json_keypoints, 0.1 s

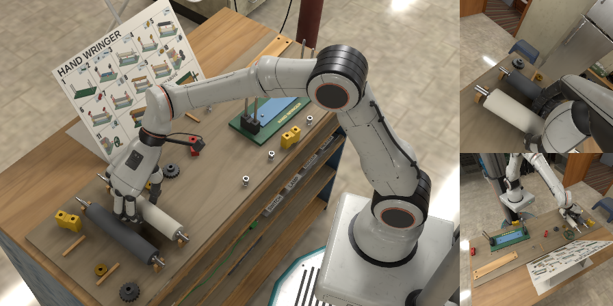R 647 137 48, 0 0 -100, 34 94 0, 37, tips 21 38 176, 34 96 178, 9 96 178, -14 57 89, -30 57 80. Camera 212 754 1172, 20 -59 -78, -94 -33 1
{"arm": {"points": [647.2, 137.1, 167.8, 637.0, 110.2, 47.8, 656.3, 164.1, 47.7], "thumb": [21.4, 37.6, 175.9], "index": [33.8, 96.0, 178.0], "middle": [8.8, 96.3, 177.8], "ring": [-13.8, 57.2, 88.6], "little": [-29.8, 56.5, 80.0]}}

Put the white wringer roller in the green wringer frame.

{"arm": {"points": [647.2, 135.7, 196.0, 639.8, 115.8, 76.0, 654.1, 155.7, 76.0], "thumb": [24.6, 69.3, 166.0], "index": [30.9, 77.0, 173.0], "middle": [7.9, 79.0, 171.0], "ring": [-13.8, 57.7, 84.6], "little": [-29.5, 57.4, 77.0]}}
